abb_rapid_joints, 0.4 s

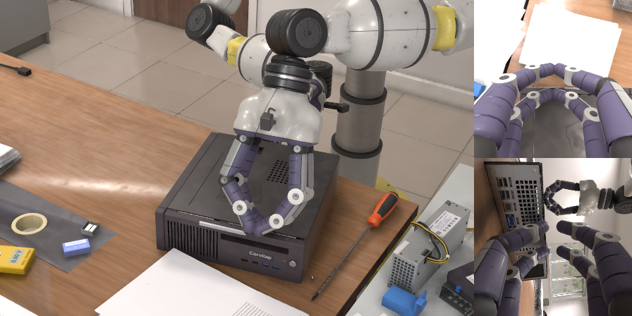R joints 36 6 -76 94 -58 -58 87, 768 187 109, 94 32 12, -11 -4 99, 14, tips 30 -20 234, 29 20 234, -29 20 234, -29 -19 235. L joints 79 21 -70 54 -130 77 -40, 1085 357 131, 47 16 -87, 32 -95 0, 0, tips 30 12 231, 29 -7 231, -29 -10 231, -29 9 231. Torso joints 591. Camera 1924 924 930, -67 -50 -55, -61 79 2
T_ROB_R: MoveAbsJ [35.9,6.3,-76.2,93.7,-57.6,-58.2,87.0], vmax, fine, tool0;
T_ROB_R: g_MoveTo 13.6;
T_ROB_R: Set_thumb [29.6,-19.5,234.4];
T_ROB_R: Set_index [29.5,19.6,234.2];
T_ROB_R: Set_middle [-29.5,19.6,234.1];
T_ROB_R: Set_ring [-29.5,-19.4,234.7];
T_ROB_L: MoveAbsJ [79.3,21.1,-70.1,53.8,-130.3,76.7,-40.2], vmax, fine, tool0;
T_ROB_L: g_MoveTo 0.0;
T_ROB_L: Set_thumb [29.6,11.8,230.6];
T_ROB_L: Set_index [29.5,-7.1,231.2];
T_ROB_L: Set_middle [-29.5,-10.3,230.7];
T_ROB_L: Set_ring [-29.5,8.6,230.6];
Set_torso [590.7];

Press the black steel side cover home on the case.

T_ROB_R: MoveAbsJ [36.1,6.2,-76.3,93.2,-57.7,-58.1,87.4], vmax, fine, tool0;
T_ROB_R: g_MoveTo 14.0;
T_ROB_R: Set_thumb [29.6,-19.5,234.5];
T_ROB_R: Set_index [29.5,20.1,234.4];
T_ROB_R: Set_middle [-29.5,20.0,234.3];
T_ROB_R: Set_ring [-29.5,-19.8,234.8];
T_ROB_L: MoveAbsJ [80.5,16.8,-70.6,48.7,-130.5,76.1,-40.5], vmax, fine, tool0;
T_ROB_L: Set_thumb [29.6,9.9,229.7];
T_ROB_L: Set_index [29.5,-2.2,229.3];
T_ROB_L: Set_middle [-29.5,-5.4,228.7];
T_ROB_L: Set_ring [-29.5,3.7,228.7];
